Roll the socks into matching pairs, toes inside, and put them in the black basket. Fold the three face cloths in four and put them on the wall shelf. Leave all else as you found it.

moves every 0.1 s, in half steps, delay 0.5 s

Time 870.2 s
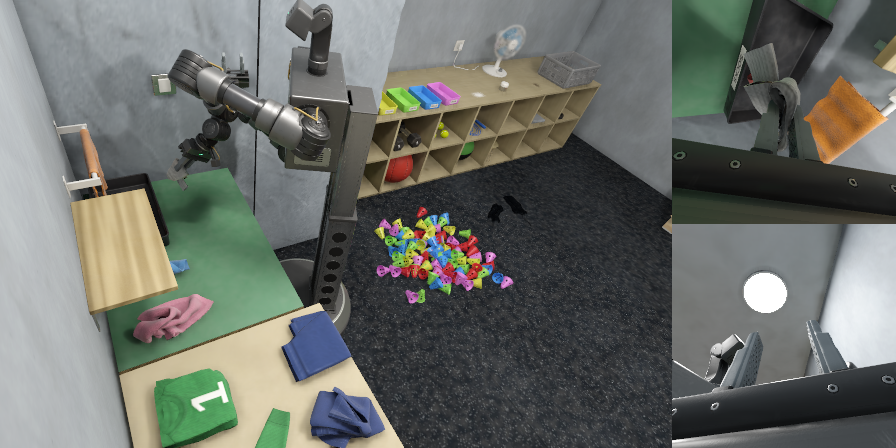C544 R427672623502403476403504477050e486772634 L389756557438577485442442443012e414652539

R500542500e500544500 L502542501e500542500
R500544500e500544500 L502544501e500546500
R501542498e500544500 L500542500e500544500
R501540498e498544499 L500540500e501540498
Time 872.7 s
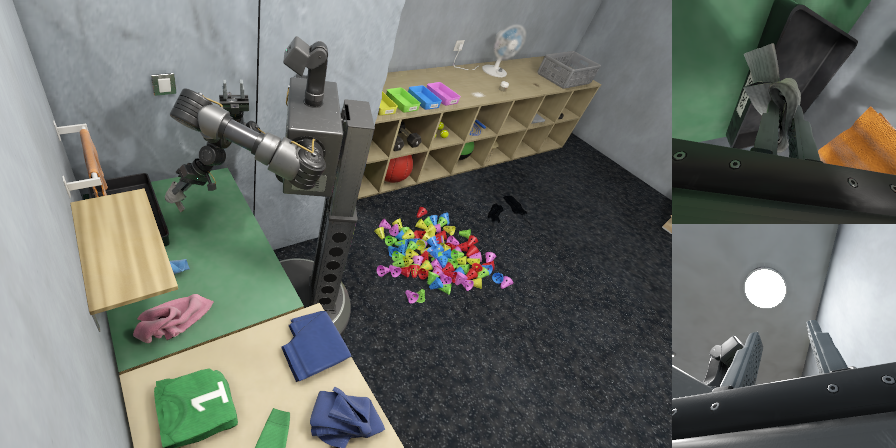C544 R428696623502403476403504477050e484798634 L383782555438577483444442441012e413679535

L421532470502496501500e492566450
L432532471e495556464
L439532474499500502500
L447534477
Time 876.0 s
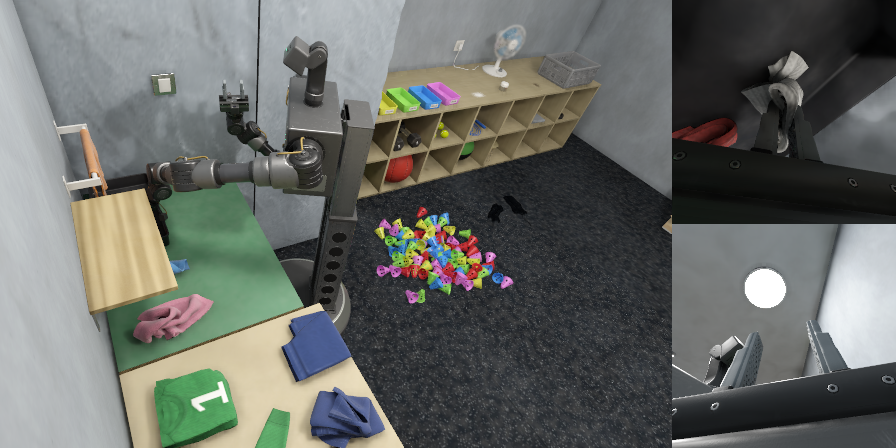C544 R427696623502403476403504477050e485798634 L337818542438575476463445425012e410728517

L503502493522476515500
L504500491522474515500
L504500491524474515500
L503500493524474515500
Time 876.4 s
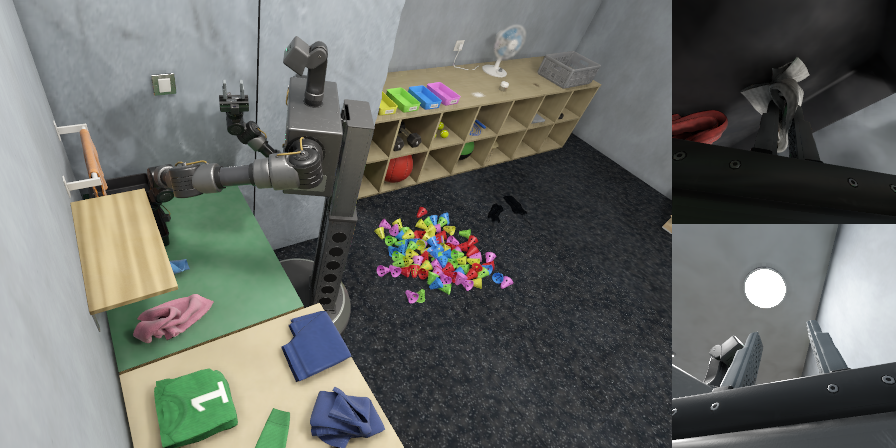C544 R427696623502403476403504477050e485798634 L338818540435572475480453414012e411730514

L502500492524476515500
L503502493522478515500
L503502493520478514500
L503500493520478514500
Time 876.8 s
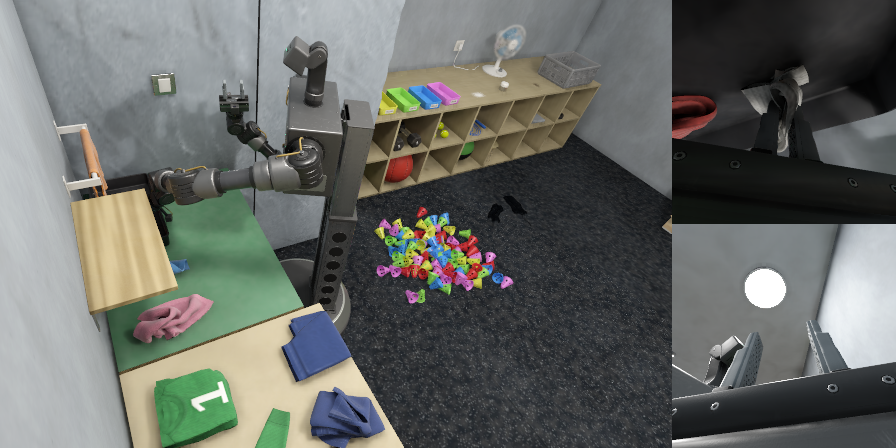C544 R427696623502403476403504477050e485798634 L339818539433569475500465406012e412733510

L503500495520480514500
L503500493518482513500
L502500492516484512500
L503500495515486509500
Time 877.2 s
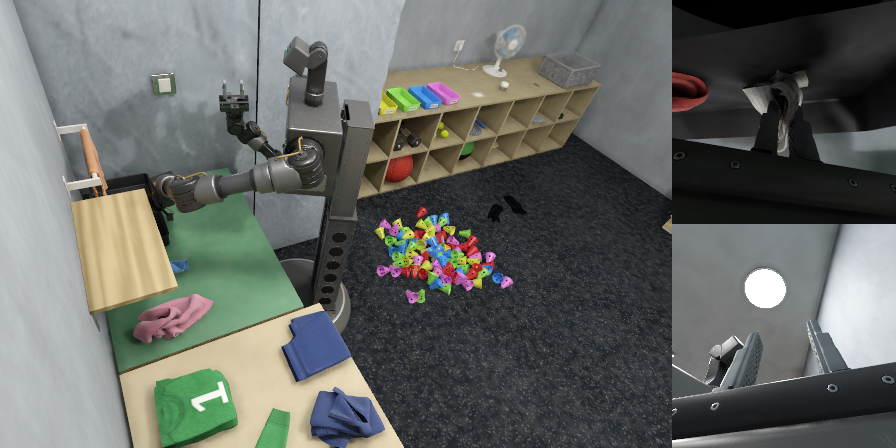C544 R427696623502403476403504477050e485798634 L339818537430566474519482403012e414737506

L502502496514488509500
L501500498
hold
hold
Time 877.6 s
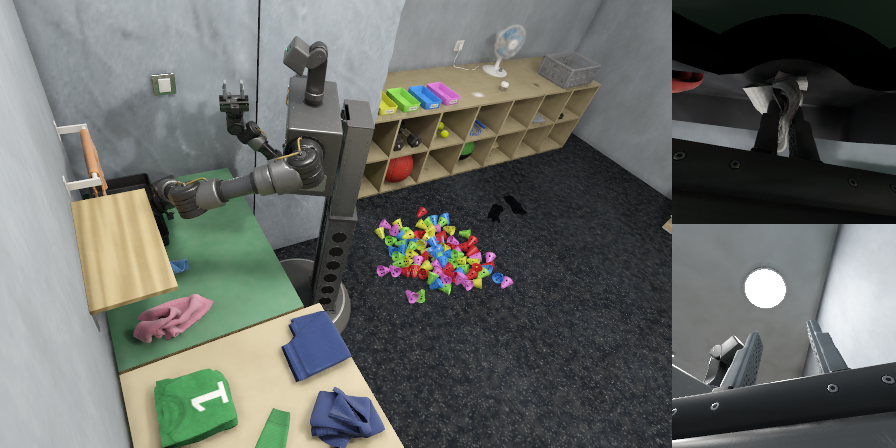C544 R427696623502403476403504477050e485798634 L340818536428563473533497406012e415740503

hold
L500500500500500500510
hold
hold
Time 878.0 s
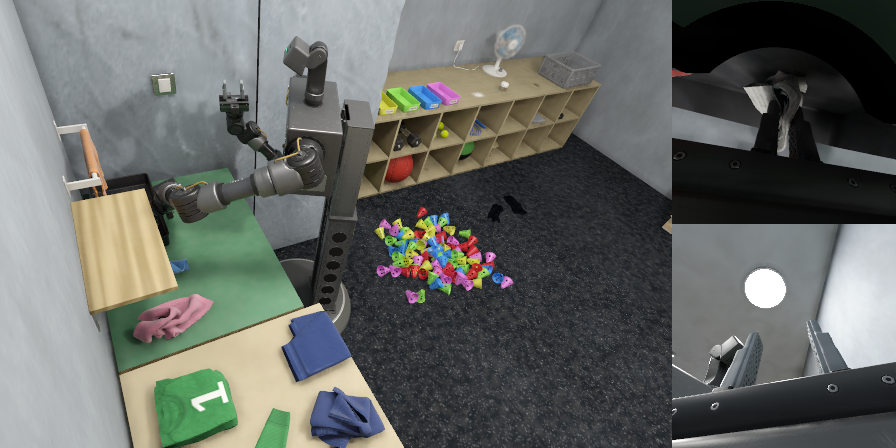C544 R427696623502403476403504477050e485798634 L340819535426562472540507409012e416741500

hold
L502498501502498501512
hold
L504496502500500500512
L505496503
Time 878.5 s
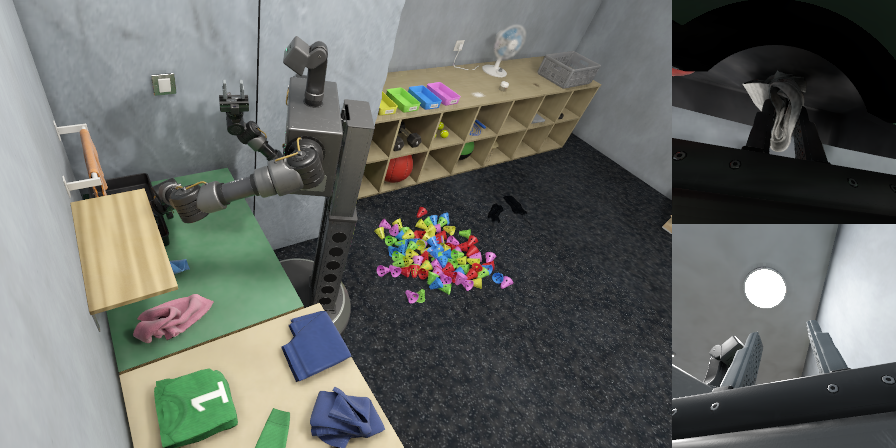C544 R427696623502403476403504477050e485798634 L340819535426562472540506408022e416741500

L509492504500500500505
L512490503500500500500
L517486506500500500504
L524480509
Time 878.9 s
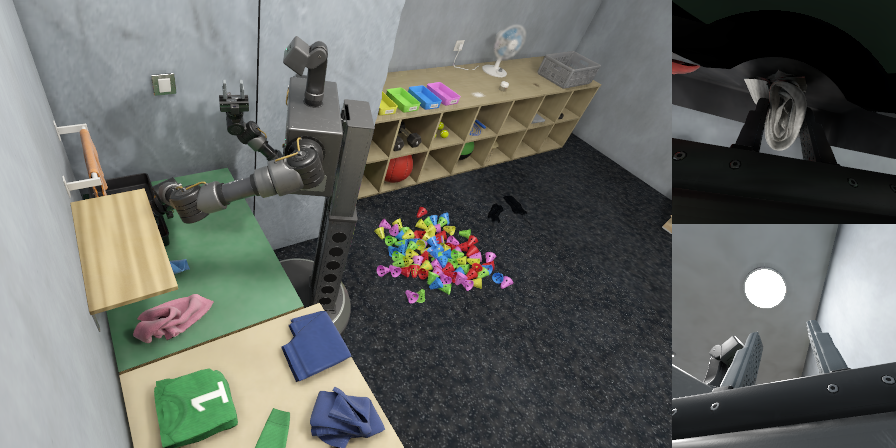C544 R427696623502403476403504477050e485798634 L340818535426562472541507409041e416741500

L532474513
L536466512
L542458515
L549446518
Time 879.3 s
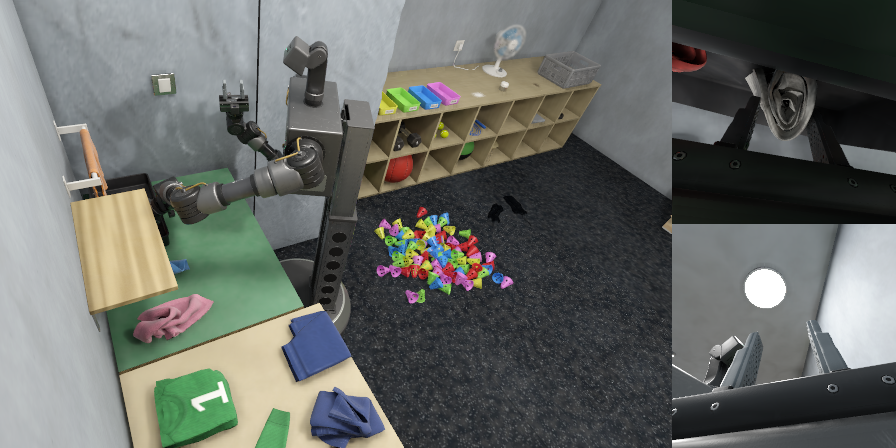C544 R427696623502403476403504477050e485798634 L342817535426562472540507409055e416741499

L548440520
L542442519
L536450517
L532460513
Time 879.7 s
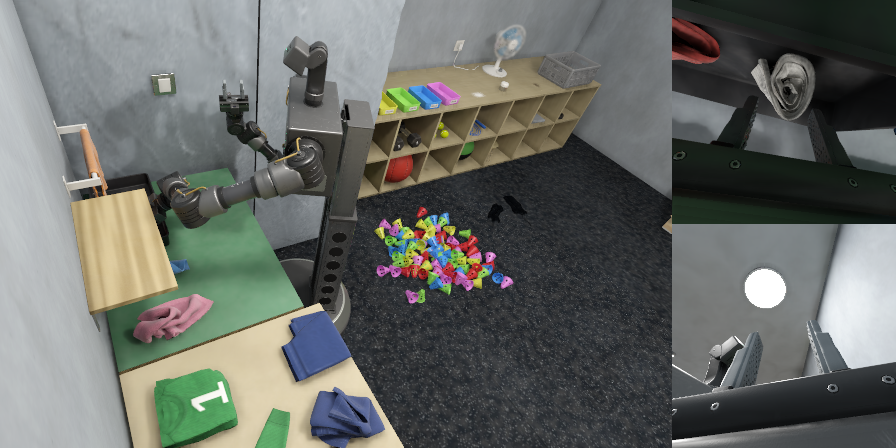C544 R427696623502403476403504477050e485798634 L349811538426562472540507409055e418743496

L527470504e565584530
L517480501
hold
L502498501
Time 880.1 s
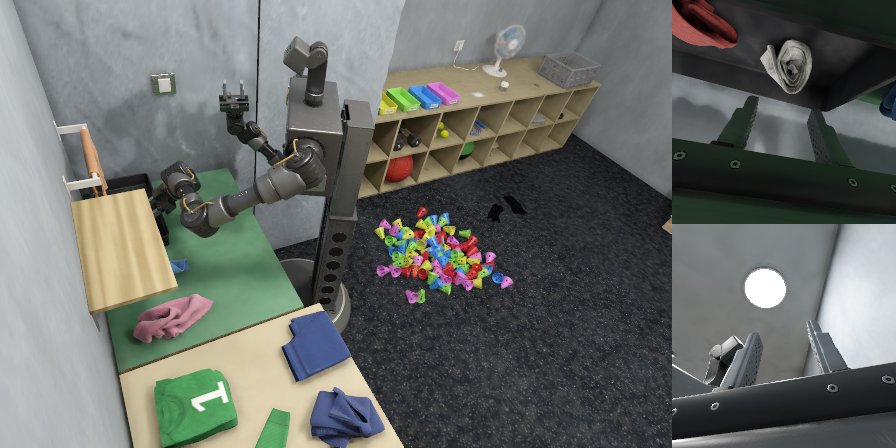C544 R427696623502403476403504477050e485798634 L358799542426562473540508409055e424754497

hold
hold
hold
L502500501502500501500
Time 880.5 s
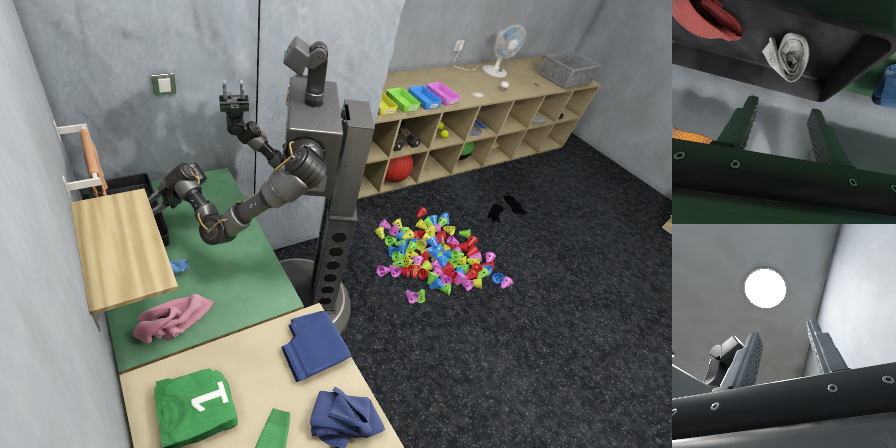C544 R428696623502403476403504477050e485798634 L362794543426562472540507409055e436771504

L503500499
L504502497506498501500e503500479
L507502494511498501500
L509502491514498502500
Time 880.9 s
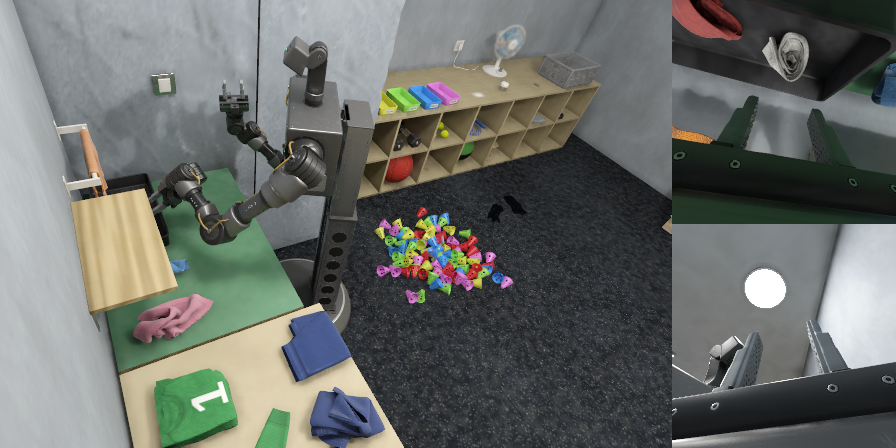C544 R427696623502403476403504477050e485798634 L362794543426562472540507409055e436771504

L511502490518498504500
L511502490521496503500e510498454
L512504488522496504500e514496447
L515504487525494503500e514496442
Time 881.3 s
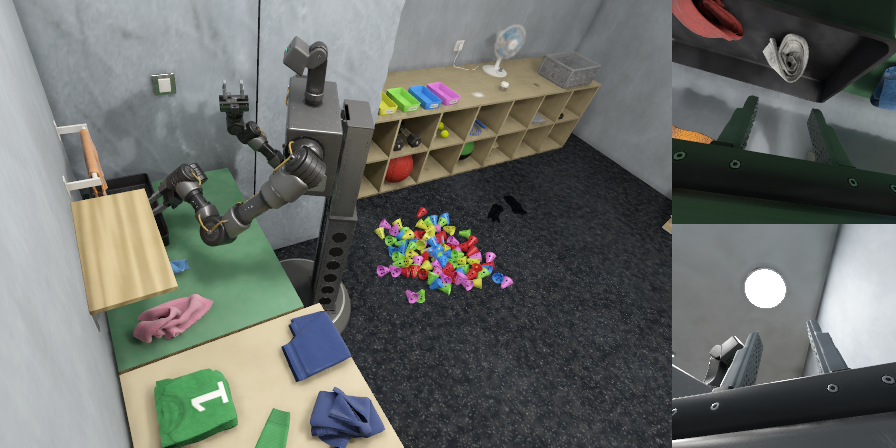C544 R427696623502403476403504477050e485798634 L363794543426562473541509409055e436772503

L516504485529494505497e510488441
L515504487531494505500
L516502485532494506500
L516502485533494504500
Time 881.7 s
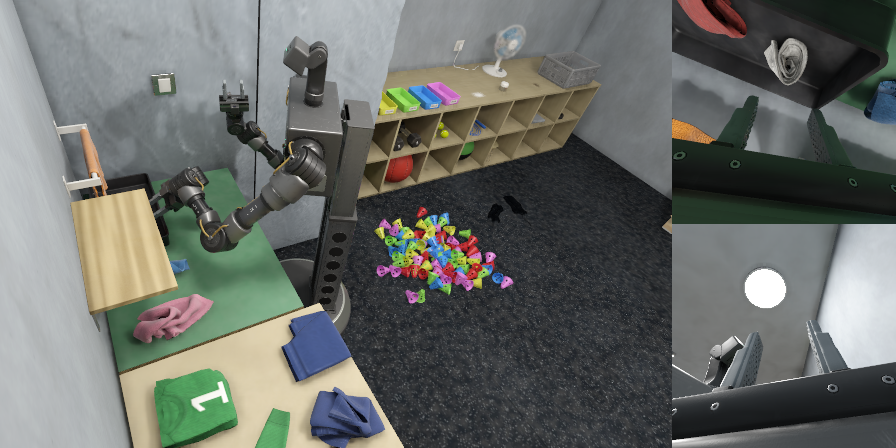C544 R427696623502403476403504477050e485798634 L365795541426564480543522412055e438772496

L518504486536494503500
L518504484538494504500
L518504484540494505500
L517504482540494505500
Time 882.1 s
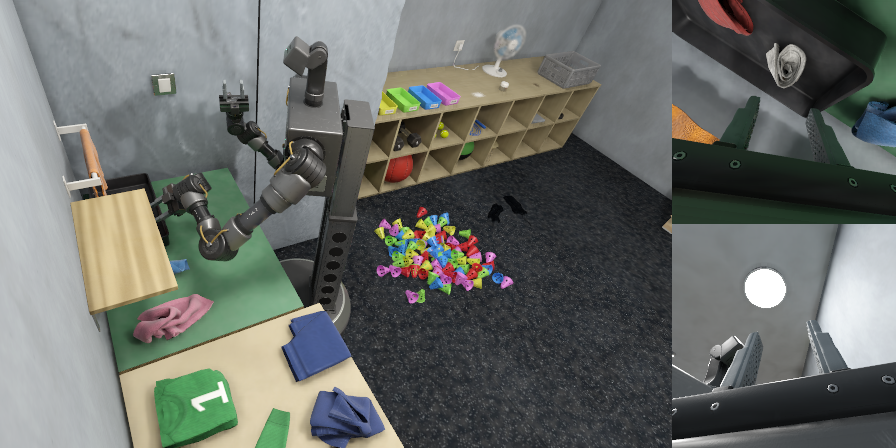C544 R427696623502403476403504477050e485798634 L368795538424564489545540420052e440769484

L517504483540494505500
L516502485540492505500
L515500487539492507497
L515498487540492508500
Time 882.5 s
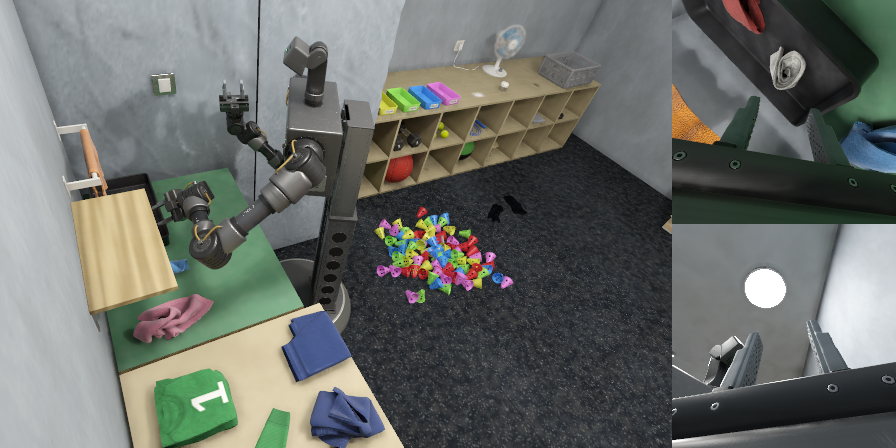C544 R427696623502403476403504477050e485798634 L372796535422562501547560435052e438755467

L512498488539492507500
L510498489539492507500e535518481
L507498490539492507500
L506498492536492508500
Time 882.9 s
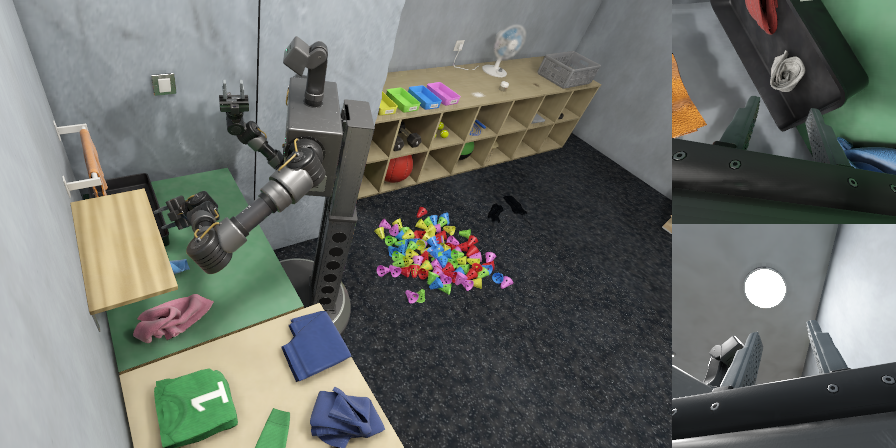C544 R427696623502403476403504477050e485798634 L375797532419557513547577456052e441743454

L505496494534492507500
L504496495532494506500
L503496499533494504500
L499496502532496502500
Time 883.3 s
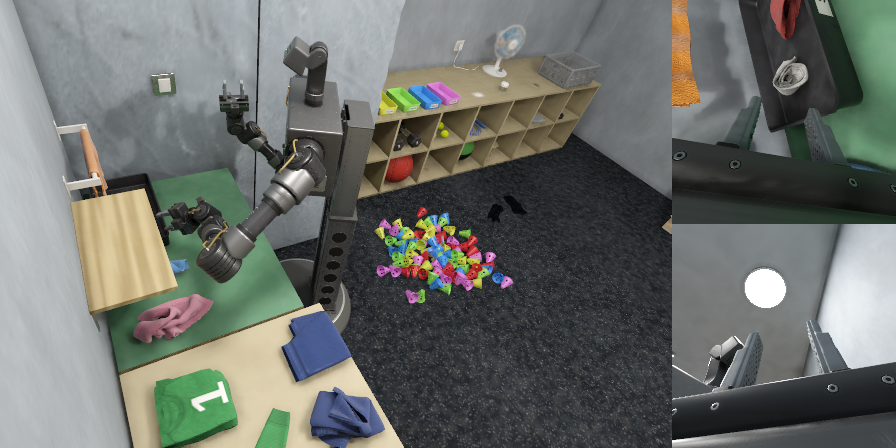C544 R427696623502403476403504477050e485798634 L377797530416550522546586478049e448747449

L496496503532498497497
L491494500535498496497
L487492499535498496500e501492494
L483490499537498495500
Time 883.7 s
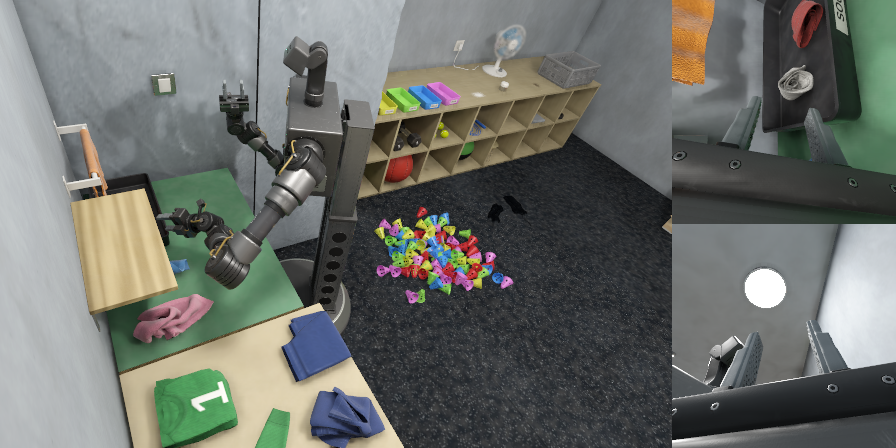C544 R427696623502403476403504477050e485798634 L379796529413539530542591504049e454751447

L478486499537498495500
L477484498537498495500
L473482496539498496500
L471482495540498494500
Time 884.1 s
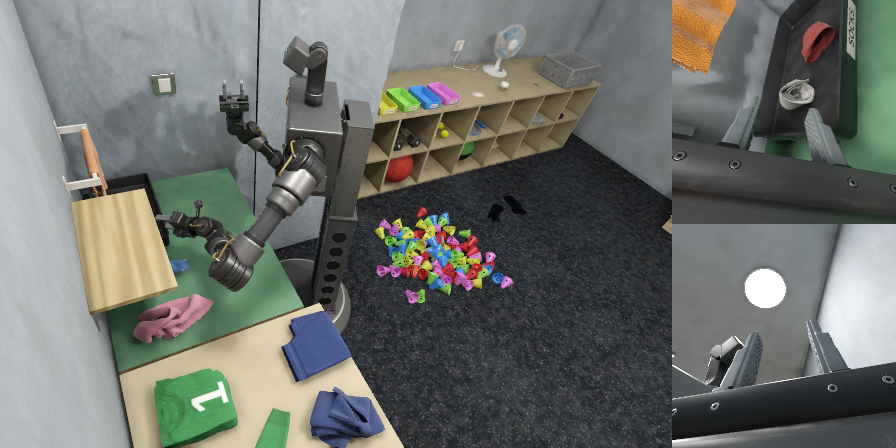C544 R427696623502403476403504477050e485798634 L377795529412532536542587527049e457752446

L469480496540498494500
L467480496540498494500
L465480495539496496497e491504509
L467480496537496495500
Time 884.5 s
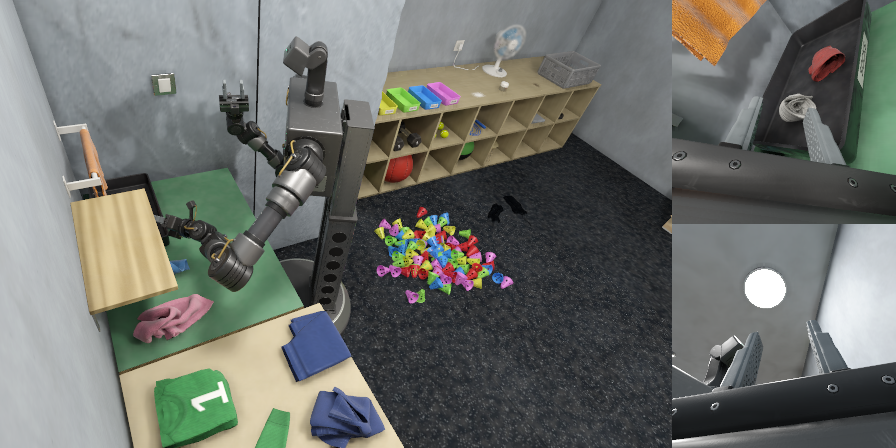C544 R427696623502403476403504477050e485798634 L373792528413524542544575549046e457751446

L465478495537498495500
L466478493537498495500
L466480493535498496500
L466480493535498496500
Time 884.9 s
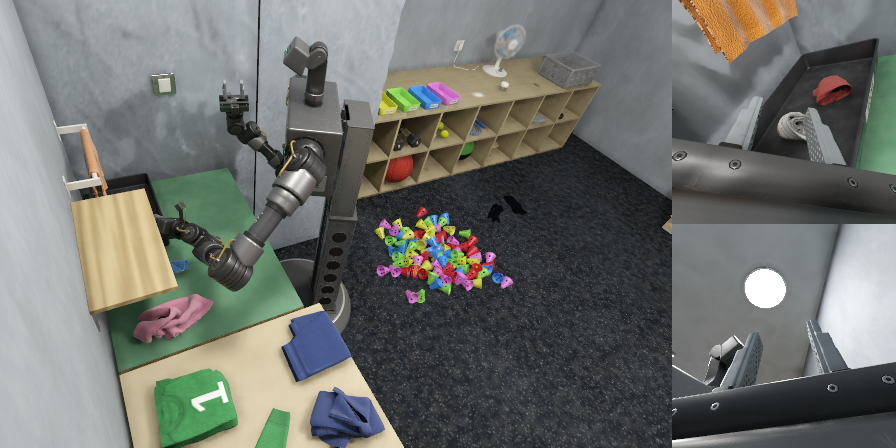C544 R427696623502403476403504477050e485798634 L367788527413515546546557568046e457751446

L468482494530498496500
L470482493529498496500
L472482494526498497500
L474486494523498498500
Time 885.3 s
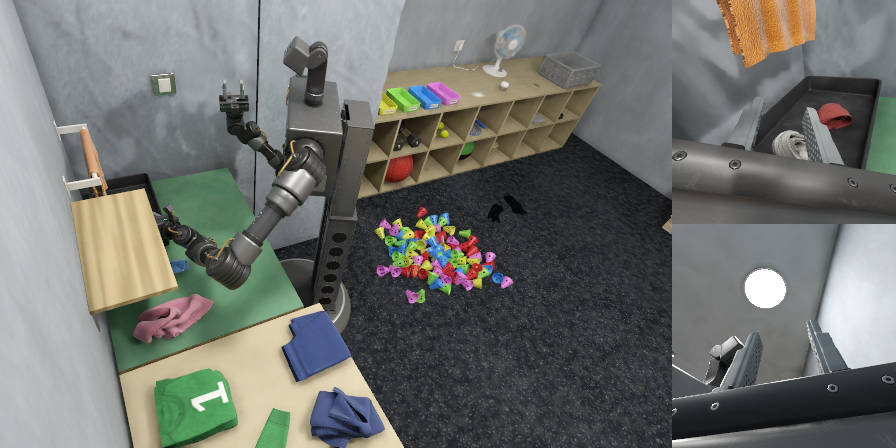C544 R427696623502403476403504477050e485798634 L360784526412505547546536581043e455753448

L476488495521498499497
L482490496519498498500e490502511
L485490495514498498500
L490492498509498500500
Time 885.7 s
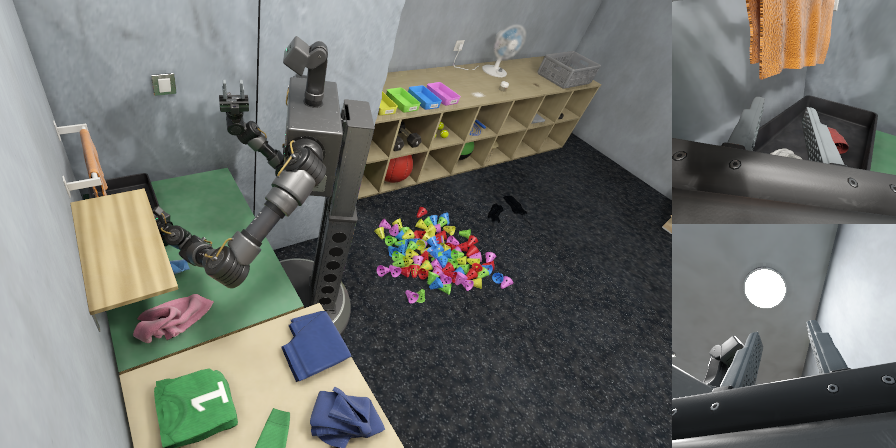C544 R427696623502403476403504477050e485798634 L353781525411498546545517588043e453755451

L494496499504500500500
hold
L498498499
hold
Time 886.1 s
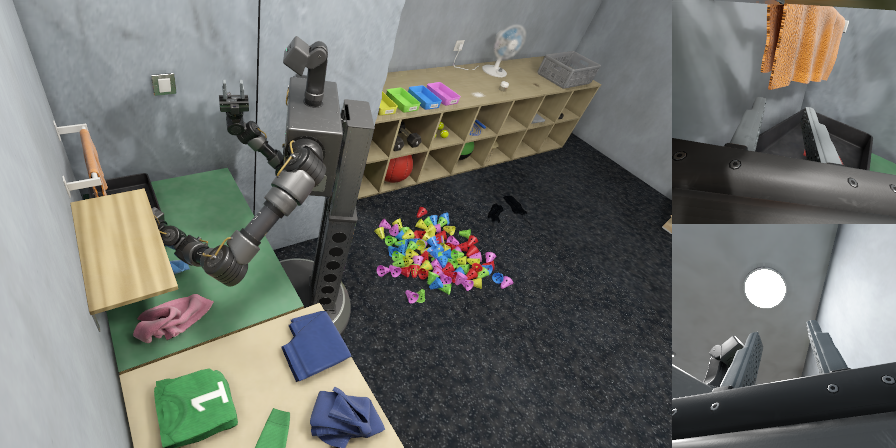C544 R427696623502403476403504477050e485798634 L349778524411493545545503589040e452757454

hold
hold
L489498508500500500503
L476498513500500500506
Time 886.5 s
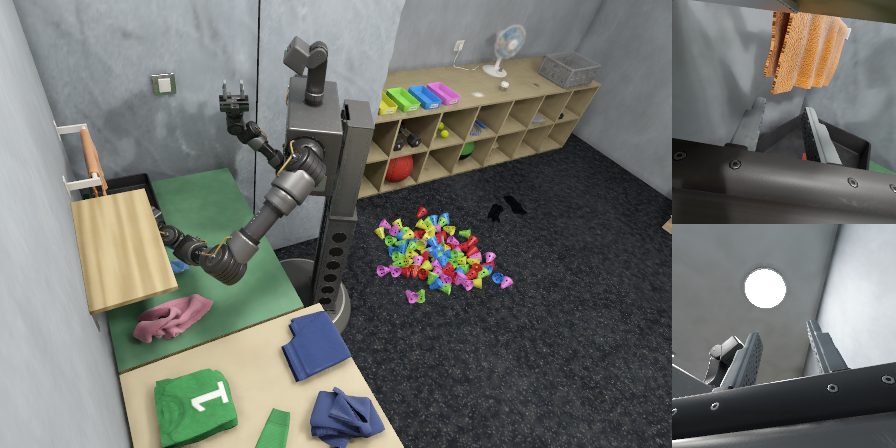C544 R427696623502403476403504477050e485798634 L347778523411491544544500590040e451757455

L464496521
L456496524
L458496524
L465496519
L469496514
L474496514
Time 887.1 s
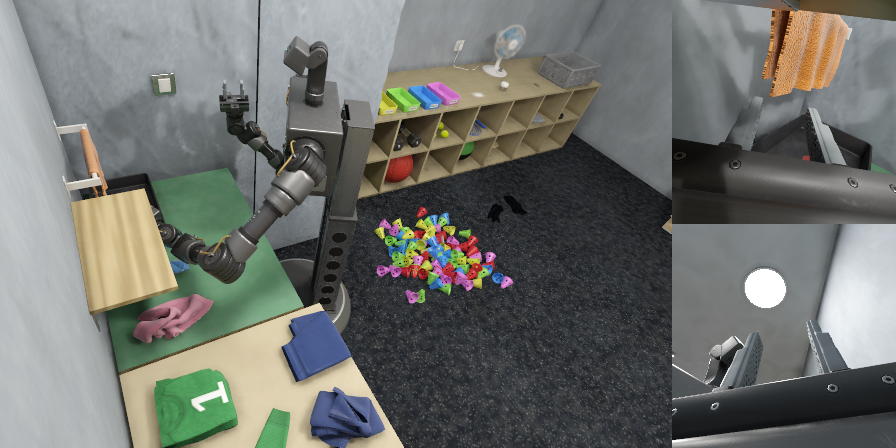C544 R428696623502403476403504477050e485798634 L345777525411491544545500590046e449757456

L477498511
L483498508
hold
hold
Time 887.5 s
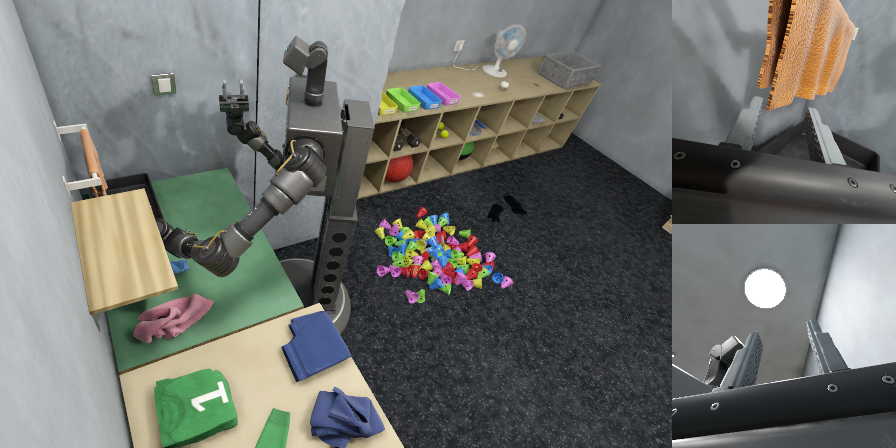C544 R427696623502403476403504477050e485798634 L337776529411491545545500589046e444757462

hold
L502500501500500500460
L499500502500500500460
L500500500500500500460
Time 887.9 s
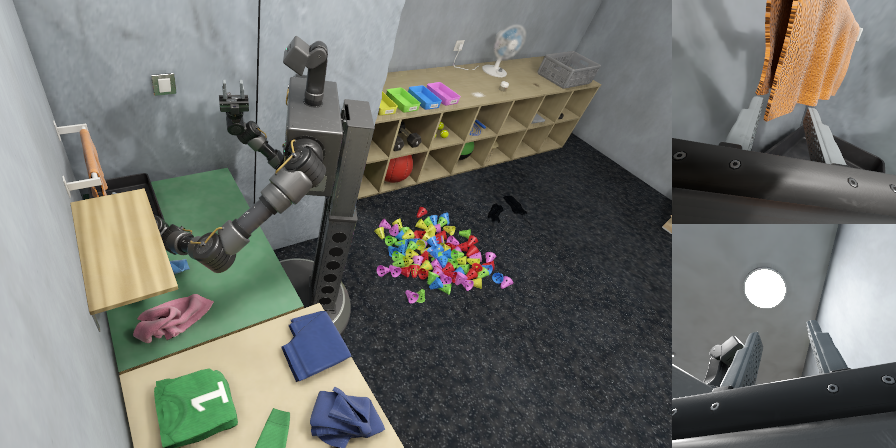C544 R427696623502403476403504477050e485798634 L332776531411491544544500590046e441758466

L500500500500500500471
hold
hold
hold
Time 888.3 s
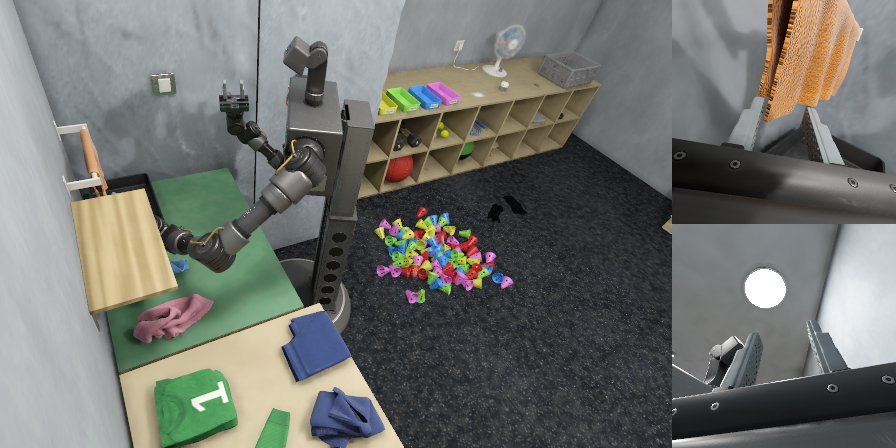C544 R427696623502403476403504477050e485798634 L332776531411491544544500590044e441758466

hold
hold
hold
hold
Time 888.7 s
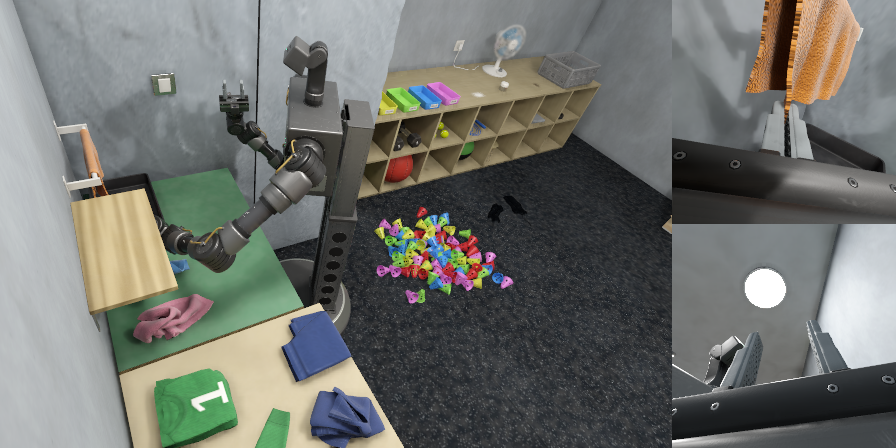C544 R427696623502403476403504477050e485798634 L332776531411491544544500590003e441758466

hold
hold
hold
hold
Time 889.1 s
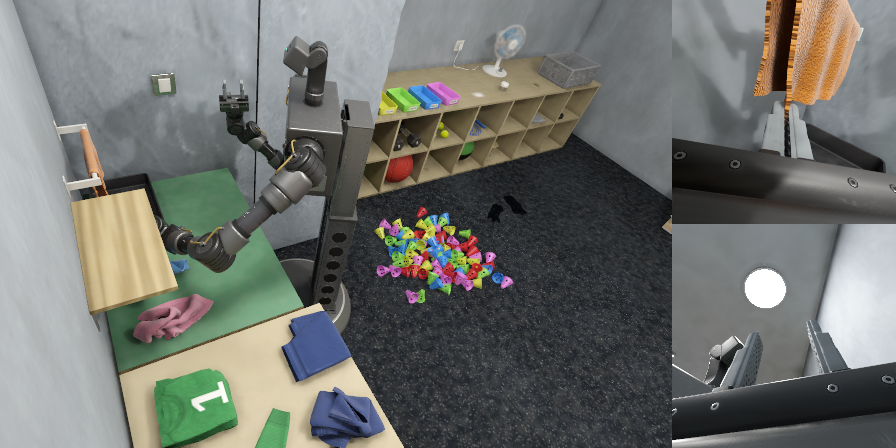C544 R427696623502403476403504477050e485798634 L332776531411491544544500590003e441758466

hold
hold
hold
hold
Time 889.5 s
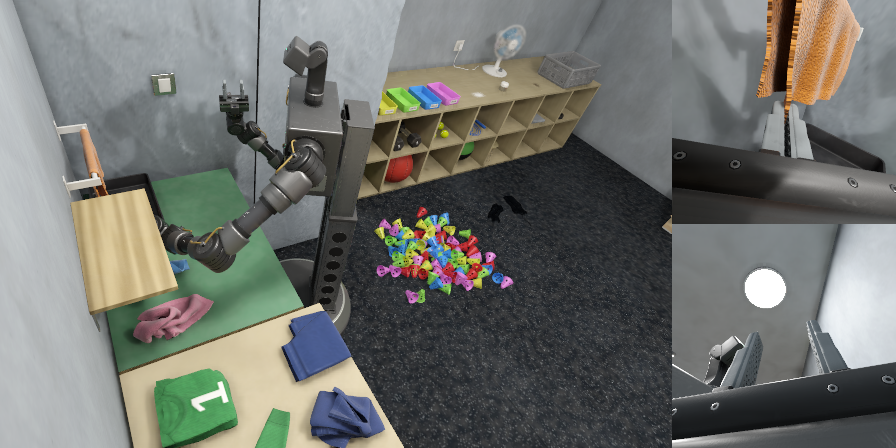C544 R427696623502403476403504477050e485798634 L332776531411491544544500590003e441758466

hold
L506500505
L513500510
L523500517
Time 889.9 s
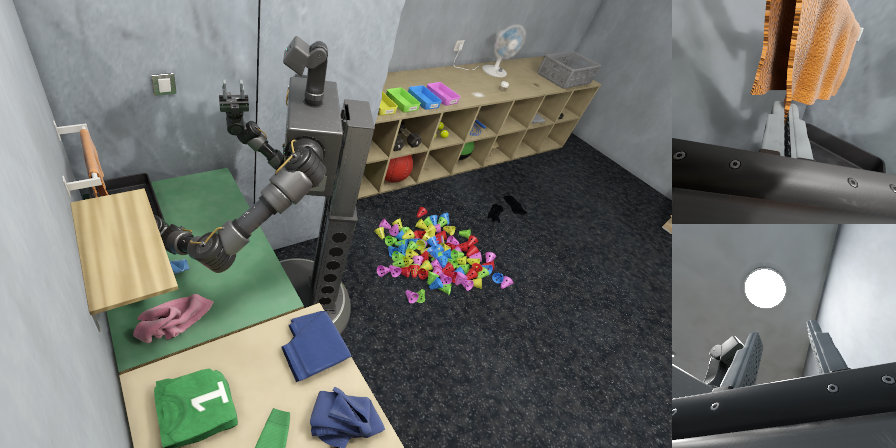C544 R427696623502403476403504477050e485798634 L332776531411491544544500590003e441758466

L531500523e504504495
L536502528
L535500529
L536500532
